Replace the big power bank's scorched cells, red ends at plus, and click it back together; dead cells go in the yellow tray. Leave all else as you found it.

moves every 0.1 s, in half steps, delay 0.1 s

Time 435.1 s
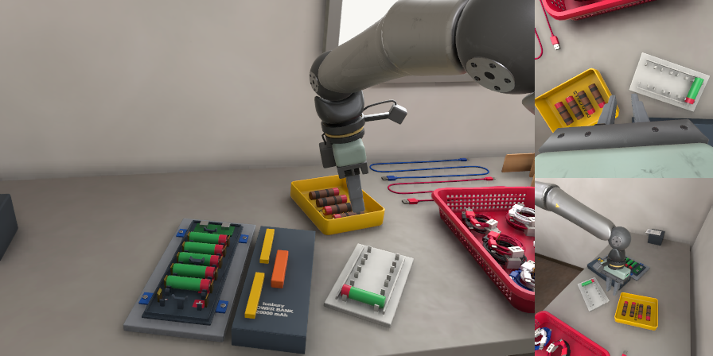C526 R542600431525597499493500400026e552513351

R505500392499530499500e503476418
R505502392499530499500
R505504392499528499500
R506514401500526500500
R505526414500522500500
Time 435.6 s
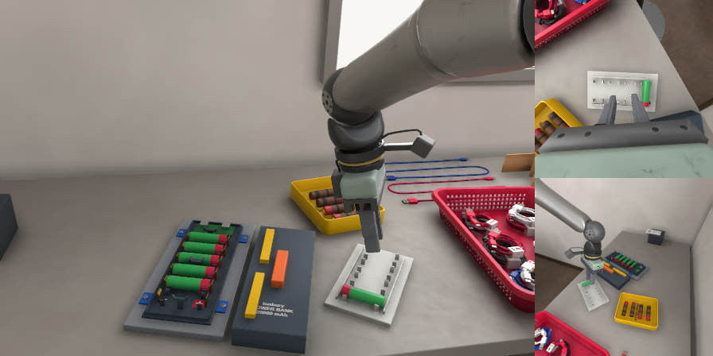C526 R544601398524597491463500407026e555504325

R501534449499512499500
R500534483
R500522500
R500506500500500500500
hold
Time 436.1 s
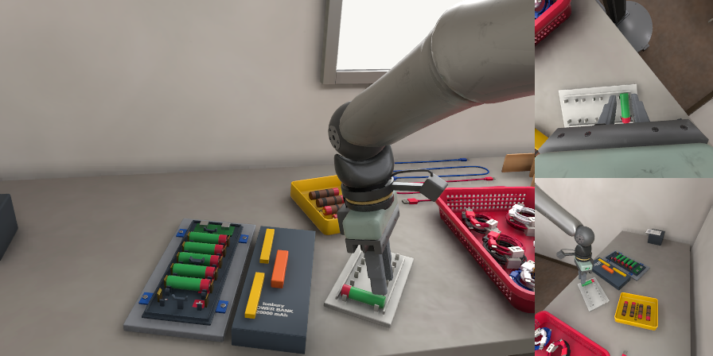C526 R544608389523597489456500410026e554505321

hold
R500514503
R500528503
R500532500
R500526500
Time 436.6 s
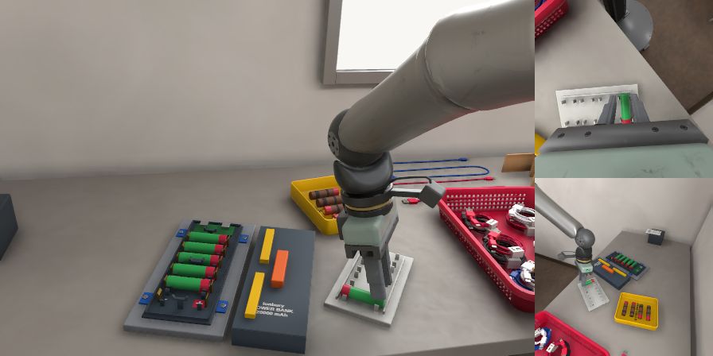C526 R544612389523597489456500410026e552508322

R500514500
R500504500
R500504500500500500474
hold
hold
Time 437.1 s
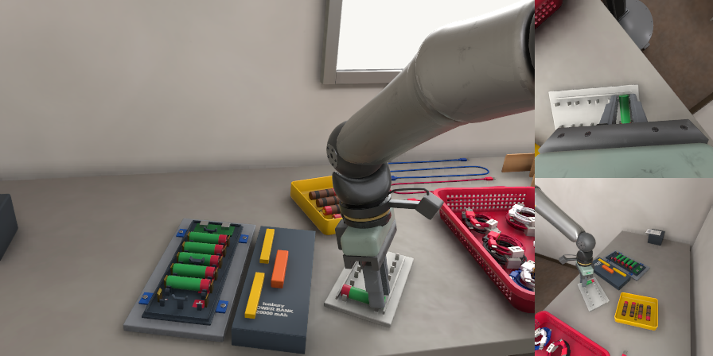C526 R544614389523597489456500410016e552509323

hold
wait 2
R500482500
R500460500500498500500
R492444500500486500500
R482440502500474500500
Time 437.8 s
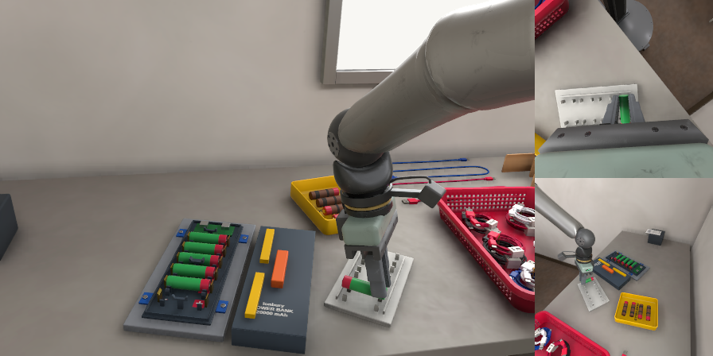C526 R544609389523597489458500409016e553506322

R475454501500468500500
R473472502500464500500
R470482502500462500500
R472488501500462500500
R472492501500462500500
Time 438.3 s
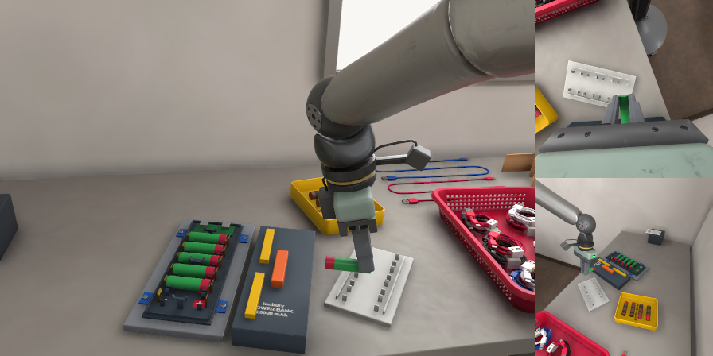C526 R536599390526597498494500400016e558501319

R470494502500464500500
R473498502500464500500
R473500502500462500500
R472498501500462500500
R470498502500464500500
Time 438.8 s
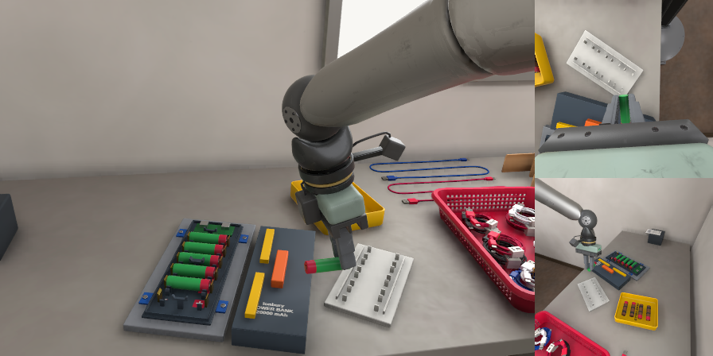C526 R528598390525597508529500404016e558501319

R470500502501464501500
R470502502500462500500
R470500502500462500500
R470500502500462500500
R472500501499462501500
